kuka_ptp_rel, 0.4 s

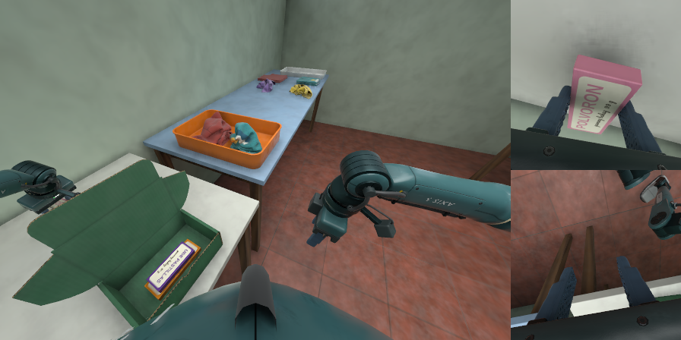R joints 69 53 -74 134 -102 90 15, 332 -148 147, 7 13 -99, -90 44 0, 50. L joints 82 68 -109 59 -110 54 79, 476 685 55, 15 48 -87, -96 28 -1, 55. Torso joints 386. Base. Head 0 41. Camera 114 0 542, 75 0 -66, 0 -100 0

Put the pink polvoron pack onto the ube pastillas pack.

R: PTP_REL {A1 0.00, A2 -0.03, A3 -0.01, A4 -0.05, A5 0.01, A6 0.01, A7 -0.02}
L: PTP_REL {A1 9.39, A2 12.30, A3 3.58, A4 25.19, A5 -8.37, A6 16.04, A7 7.18}
L: GRIP(47.0)
